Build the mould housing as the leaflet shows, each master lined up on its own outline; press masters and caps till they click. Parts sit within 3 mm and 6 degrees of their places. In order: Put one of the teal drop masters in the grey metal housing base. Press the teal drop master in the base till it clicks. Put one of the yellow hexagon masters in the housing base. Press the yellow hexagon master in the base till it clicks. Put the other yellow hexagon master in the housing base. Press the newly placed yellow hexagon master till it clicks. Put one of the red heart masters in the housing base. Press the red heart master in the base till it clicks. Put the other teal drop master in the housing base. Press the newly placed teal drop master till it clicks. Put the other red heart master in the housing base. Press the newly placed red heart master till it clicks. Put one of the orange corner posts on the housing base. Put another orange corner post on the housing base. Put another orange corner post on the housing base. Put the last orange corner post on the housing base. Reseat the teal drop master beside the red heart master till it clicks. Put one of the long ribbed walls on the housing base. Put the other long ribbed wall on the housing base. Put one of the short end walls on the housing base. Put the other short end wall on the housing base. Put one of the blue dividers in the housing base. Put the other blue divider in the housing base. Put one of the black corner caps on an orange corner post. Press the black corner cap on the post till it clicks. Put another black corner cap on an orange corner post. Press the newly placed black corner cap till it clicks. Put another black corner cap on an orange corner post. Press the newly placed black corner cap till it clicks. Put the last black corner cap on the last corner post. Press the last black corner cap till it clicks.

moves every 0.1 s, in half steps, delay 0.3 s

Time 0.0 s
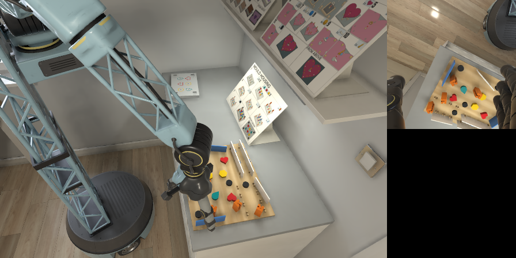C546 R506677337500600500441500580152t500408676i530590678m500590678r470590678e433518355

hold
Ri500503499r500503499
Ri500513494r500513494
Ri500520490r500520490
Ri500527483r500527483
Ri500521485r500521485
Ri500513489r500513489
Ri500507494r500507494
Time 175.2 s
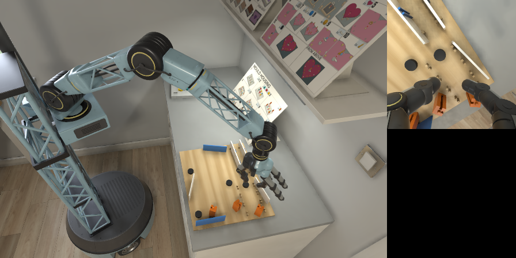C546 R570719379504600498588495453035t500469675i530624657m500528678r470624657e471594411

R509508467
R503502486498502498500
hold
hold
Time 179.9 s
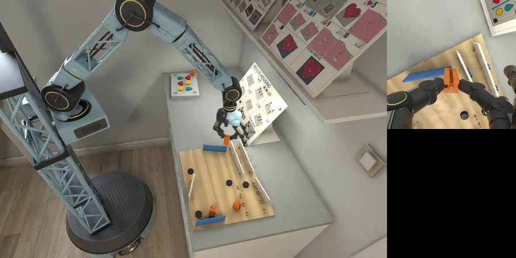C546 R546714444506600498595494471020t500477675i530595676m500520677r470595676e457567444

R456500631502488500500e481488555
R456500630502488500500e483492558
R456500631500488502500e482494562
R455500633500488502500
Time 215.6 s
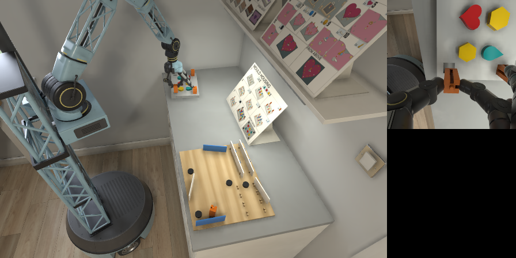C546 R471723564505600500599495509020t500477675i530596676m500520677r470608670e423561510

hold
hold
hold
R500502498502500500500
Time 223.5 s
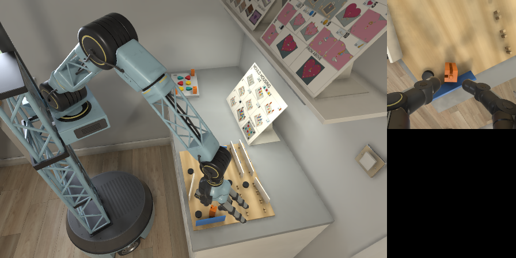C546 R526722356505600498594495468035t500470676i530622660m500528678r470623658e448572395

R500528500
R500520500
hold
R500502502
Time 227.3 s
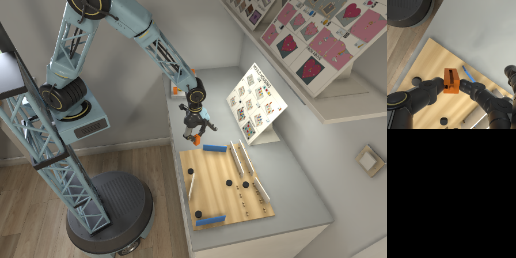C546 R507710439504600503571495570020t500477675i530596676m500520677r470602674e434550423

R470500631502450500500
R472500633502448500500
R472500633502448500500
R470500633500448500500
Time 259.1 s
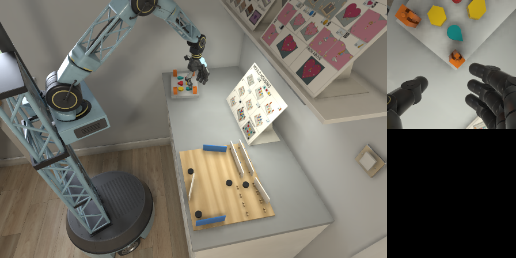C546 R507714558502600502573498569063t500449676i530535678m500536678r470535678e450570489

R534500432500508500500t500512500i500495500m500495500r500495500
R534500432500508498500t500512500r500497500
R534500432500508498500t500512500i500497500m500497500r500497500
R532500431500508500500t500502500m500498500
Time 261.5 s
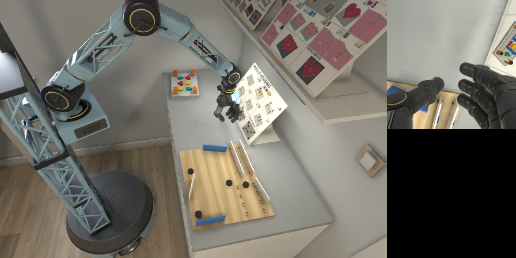C546 R549714476506600503592494539022t500476676i530522678m500522678r470522678e461570446

R532506433500508498500
R532506431498508498500e512518464
R531506437498508498500e511520468
R519504459e509514479
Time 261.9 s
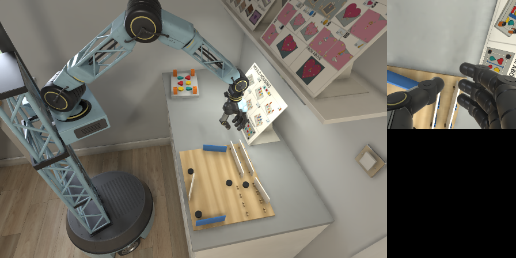C546 R555715464506600503594494535022t500476676i530522678m500522678r470522678e463574440

R507502485500502500500e503506495
hold
hold
hold
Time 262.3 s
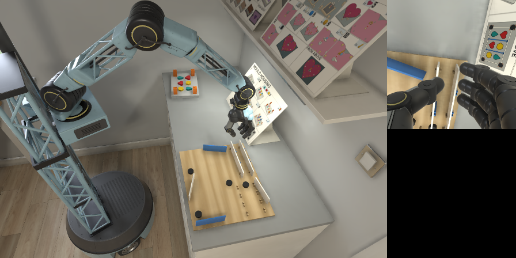C546 R561716452507600502595493530022t500476676i530522678m500522678r470522678e465577433

R512504474500502500500
R526508448500506498500
R534514430500508498500
R532516431500508498500
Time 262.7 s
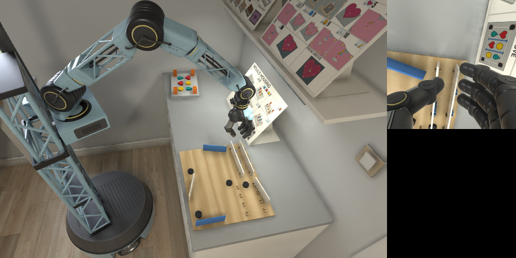C546 R561716452507600502595493530022t500476676i530522678m500522678r470522678e465577434

R531520435500508500500
R528526439500508500500
R523530454500506498500
R513528470500504498500
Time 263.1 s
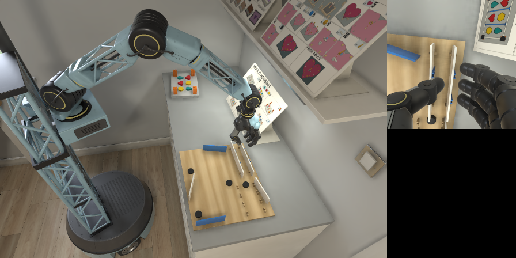C546 R567718441508600502596492525022t500476676i530522678m500522678r470522678e468582428

R507516487
hold
hold
hold
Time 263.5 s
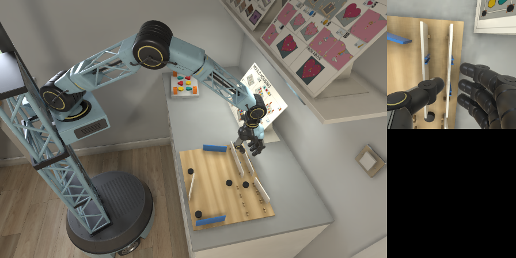C546 R572724431508600502597492521022t500476676i530522678m500522678r470522678e471588424

hold
hold
R498518500
R497534497
R497542497
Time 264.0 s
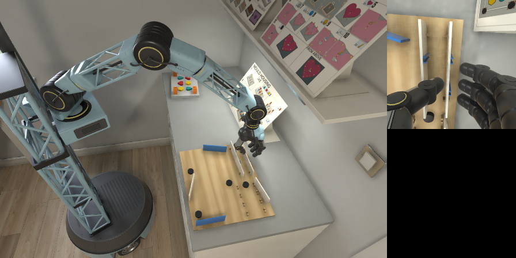C546 R572725430508600502597492521022t500476676i530522678m500522678r470522678e472589424

R500530500
R500516502
R500506500
hold
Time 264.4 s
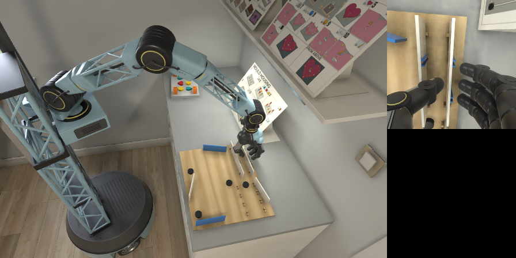C546 R572731430508600502597492521022t500476676i530522678m500522678r470522678e473592423

hold
hold
Rt500503500i500497500m500497500r500498500
Rt500505500i500496500m500495500r500496500
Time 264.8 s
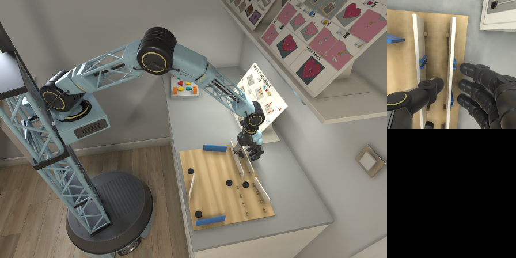C546 R572732430508600502597492521022t500476676i530522678m500522678r470522678e474593423

Ri500496500
Rt500505500i500496500m500495500r500496500
Rt500505500i500496500m500495500r500496500
Rt500505500i500496500m500495500r500496500
Rt500505500i500496500m500495500r500496500
Rt500499500i500499500m500495500r500496500
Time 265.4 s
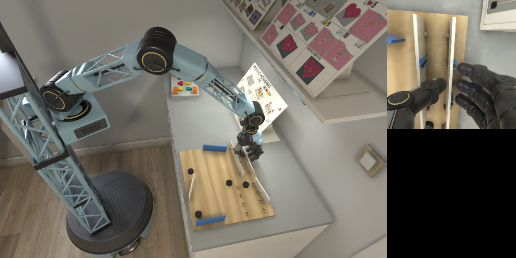C546 R572732430508600502597492521013t500480676i530517678m500517678r470518678e474593423

Rt500499500i500501500m500495500r500501500
Rt500504498i500498499m500499499r500499499
Rt500513495i500494498m500497498r500496498
Rt500519492i500490496m500493496r500491497
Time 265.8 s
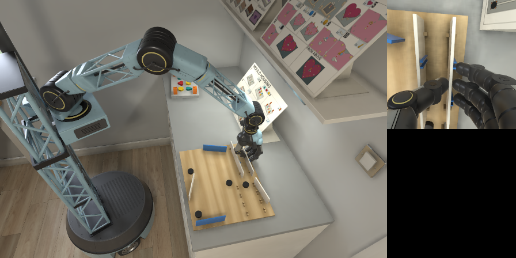C546 R572732430508600502597492521003t500484676i530515678m500511678r470514678e474593423

R500492500t500519491i500490496m500491496r500490496
R500480500t500517492i500489496
R497462503
R494448509
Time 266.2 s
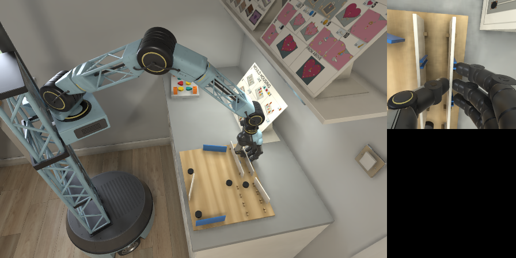C546 R572733430508600502597492521000t500486675i530514678m500509677r470514678e474593423

R486442524500502500500
R473444547
R455452574e468442534
R442458593e464438543
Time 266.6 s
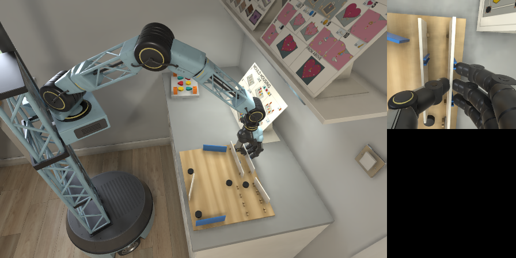C546 R571726431508600502597492521000t500486675i530514678m500509677r470514677e472589424

R433466606500502500500e463440553
R430474611
R429482615500502502500
R429488615500502502500
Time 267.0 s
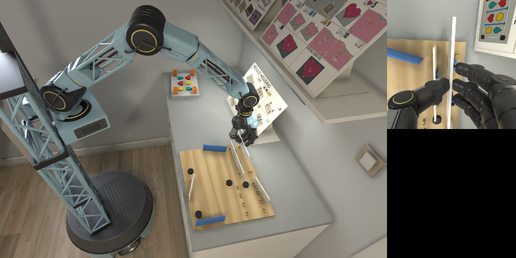C546 R563716444509600502598491520000t500486675i530514678m500509677r470514677e465577431

R429492615502504502500
R429496613
R429498613
R429500615500502500500
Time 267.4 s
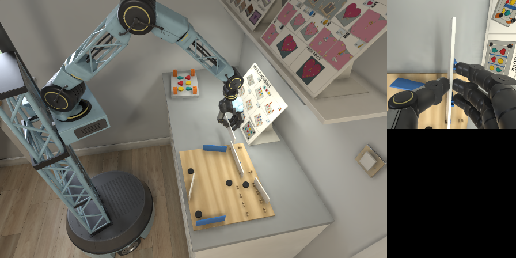C546 R549712466509600501598491518000t500486675i530514678m500509677r470514677e458567444

R427500615e472480561
R427498615500502502500
R429498613502502502500
R431500615
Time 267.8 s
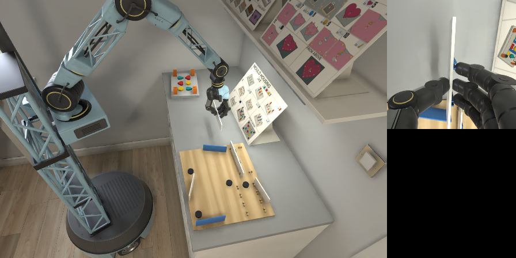C546 R534712489509600502598491516000t500486675i530514678m500509677r470514677e451561457

R429500615500502500500
R427500613
R429498615500502500500
R429498613502502500500
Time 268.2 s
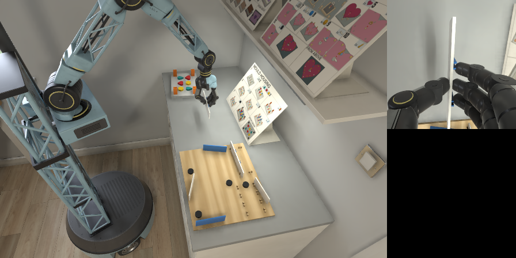C546 R519712512508600502599492515000t500486675i530514678m500509677r470514677e445558470

R429498613e470502559
R427500613502502500500e470506559
R427500615500502500500e469508563
R429500615500502500500
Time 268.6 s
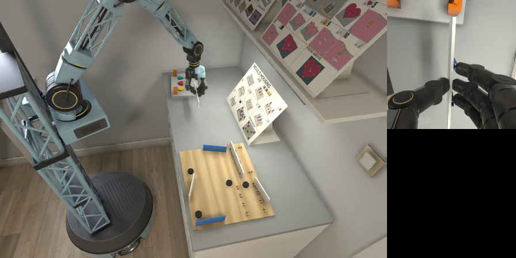C546 R505711535508600501599492513000t500486675i530514678m500509677r470514677e438557484

R429498615500502500500
R429500615502502500500
R429498613502502500500
R433500606
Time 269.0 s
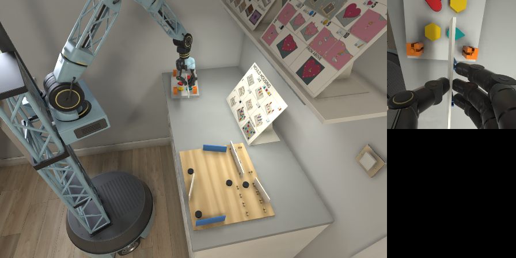C546 R490711558508600501599492512000t500486675i530514678m500509677r470514677e432559497

R442500591500502500500
R455500572
R470506549
R484516523502500500500t500516493m500493497r500489496
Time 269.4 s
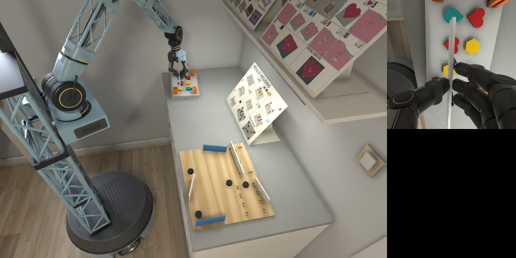C546 R476711581508600502599492511000t500486675i530514678m500509677r470514677e424562510

R494520509
hold
hold
hold
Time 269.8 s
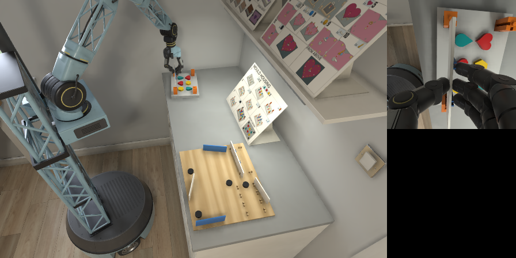C546 R469712591508600501599492510000t500486675i530514678m500509677r470514677e421565517

hold
R500502498500502498500
R498506498501502496500
R498508500
R498510500498500498500
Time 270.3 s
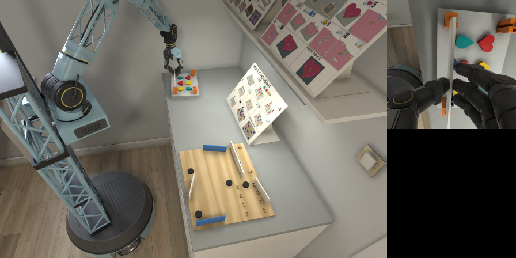C546 R468714592508600502599492510000t500486675i530514678m500509677r470514677e421566517

R500508500
R500508500
R500508498
R500508498
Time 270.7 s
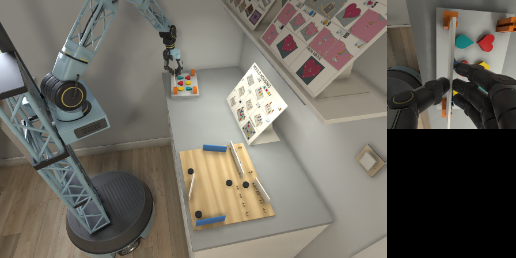C546 R468716592510599502599490509000t500486675i530514678m500509677r470514677e420566519

R500508500
R500508500
hold
hold
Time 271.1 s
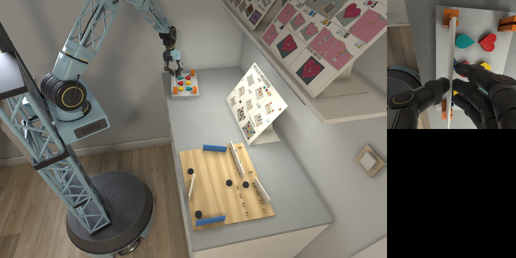C546 R468718592510599501599490509000t500486675i530514678m500509677r470514677e420567520

hold
R500512500
R500524500
R500536500
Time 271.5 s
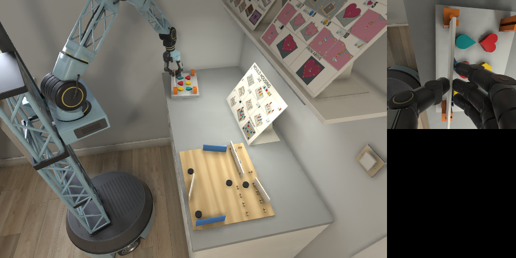C546 R468719592510599501599490509000t500486675i530514678m500509677r470514677e420568520

R500536500i500488495
R500534498e514518509
R500526500
R500516500
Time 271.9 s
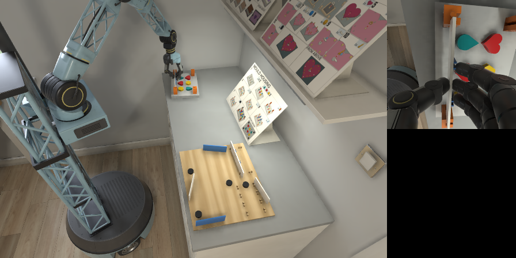C546 R468724592510599501599490509000t500486675i530514678m500509677r470514677e421570522

R500506500
hold
hold
Rt500512495i500491497m500495498r500491497
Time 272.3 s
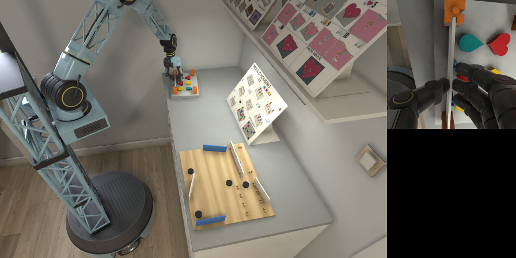C546 R468729592510599501599490509000t500486675i530514678m500509677r470514677e423573524

Rt500504498i500497499m500498499r500497499
Rt500499500i500501500m500501500r500501500
hold
Ri500501500m500501500r500501500
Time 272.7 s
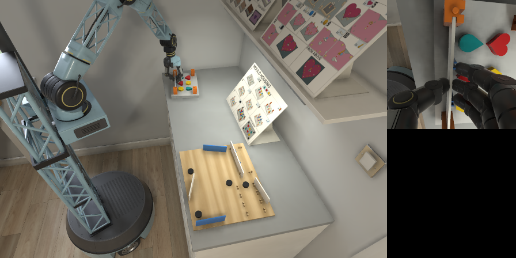C546 R468729592510599501599490509000t500486675i530514678m500509677r470514678e423573524

Rt500499500i500501500m500501500r500501500
Rt500497500i500503500m500503500r500503500
Rt500492500i500507500m500509500r500507500
Ri500506500m500509500r500506500
Ri500503500m500507500r500503500
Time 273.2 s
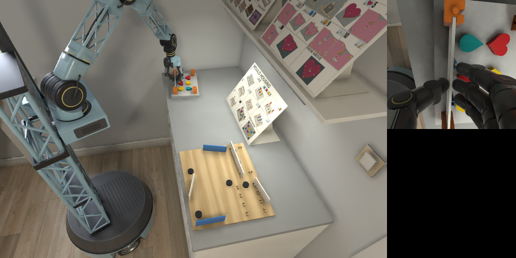C546 R468729592510599501599490509003t500484675i530516678m500511678r470516678e423573524

hold
hold
hold
hold
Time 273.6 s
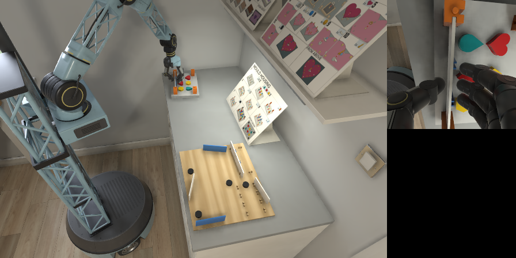C546 R468729592510599501599490509018t500478676i530521678m500519678r470522678e423573524

R500484500
R500470498
R504456491
R509456479
R524460456
R536468432500498500500
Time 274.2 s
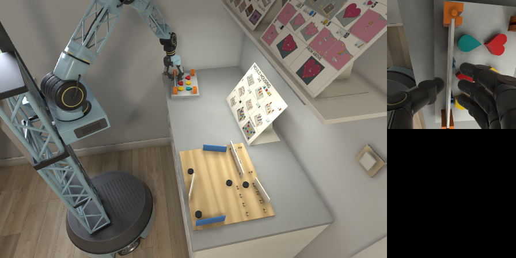C546 R468727592510599501599490509021t500476676i530522678m500521678r470522678e423571523

R552476405
R560486389500498502500
R566494382500498502500
R566498382
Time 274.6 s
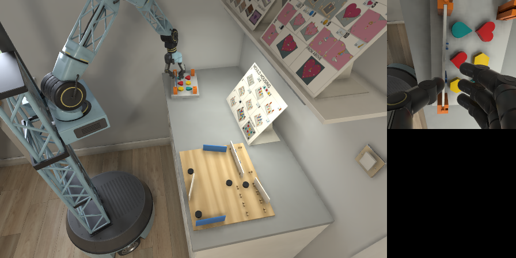C546 R473718584511599502599489509021t500476676i530522678m500521678r470522678e423565515

R564500381500498502500e539486427
R564500379498496500500e540488425
R566500380e537490426
R564500379500498502500e535492428
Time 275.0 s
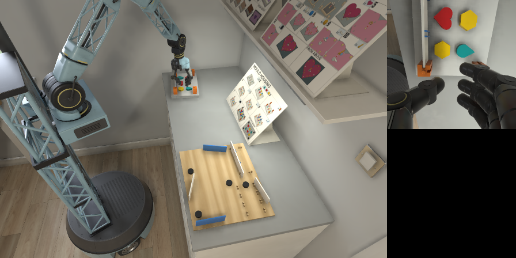C546 R484716564510599502599490511021t500476676i530522678m500521678r470522678e429560501

R564500381500498502500e535496428
R566500380
R564500381
R564500381500498500500
